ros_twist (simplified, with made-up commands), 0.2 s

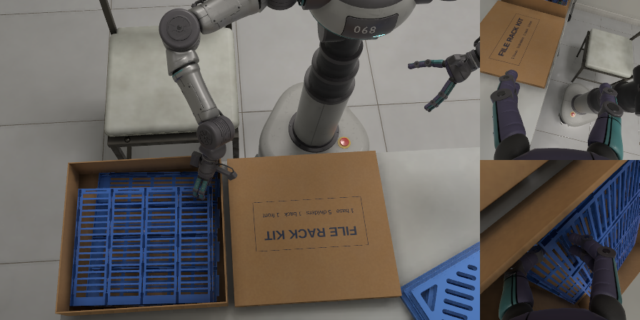R 391 -383 44, 47 -25 -85, 76 -38 53, 20, tips 0 -17 95, 8 14 96, -8 15 96. L 260 87 253, 11 -76 -64, -98 -18 4, 83, tips 0 50 96, 8 -49 97, -8 -49 97. Camera 737 -312 1087, -37 2 -93, 6 100 0

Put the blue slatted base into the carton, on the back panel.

right_twist: {linear: {x: -0.009, y: 0.006, z: -0.005}, angular: {x: 0.14, y: 0.29, z: -0.01}}
right_gripper: {position: 0.022}
right_thumb: {thumb_x: 0.000, thumb_y: -0.046, thumb_z: 0.014}
right_index: {index_x: 0.000, index_y: 0.042, index_z: 0.009}
right_middle: {middle_x: 0.000, middle_y: 0.044, middle_z: 0.009}
left_twist: {linear: {x: 0.000, y: 0.000, z: 0.000}, angular: {x: 0.00, y: 0.00, z: 0.00}}
left_gripper: {position: 0.083}
left_thumb: {thumb_x: 0.000, thumb_y: 0.000, thumb_z: 0.000}
left_index: {index_x: 0.000, index_y: 0.000, index_z: 0.000}
left_middle: {middle_x: 0.000, middle_y: 0.000, middle_z: 0.000}
